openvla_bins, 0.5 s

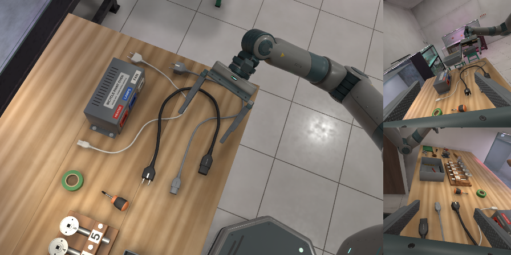R 31 -9 949, -56 81 19, -81 -58 8, 128. L -180 313 688, 13 -86 50, 90 32 30, 128. Camera 1073, 9 -35 -93

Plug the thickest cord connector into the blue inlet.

140 162 172 146 132 97 255 128 128 128 128 128 128 255
